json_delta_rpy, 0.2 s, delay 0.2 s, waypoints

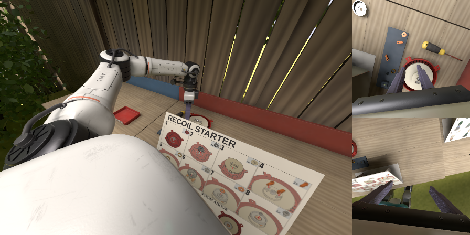R 418 -138 364, 0 0 -100, 0 -100 0, 128. L 487 464 94, -1 -1 -100, 68 73 -2, 41. Base. Head 54 39. Camera 120 69 519, 45 63 -63, 81 -59 0

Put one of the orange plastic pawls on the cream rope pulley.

{"right": {"position": {"x": -0.1, "y": -0.1, "z": -0.1}, "rotation": {"roll": 0.0, "pitch": -0.1, "yaw": 0.0}}, "left": {"position": {"x": -80.4, "y": 32.7, "z": -15.1}, "rotation": {"roll": 0.3, "pitch": 0.4, "yaw": -5.5}}, "base": {"forward": 0.2, "left": 0.0, "turn_left": 0.0}}
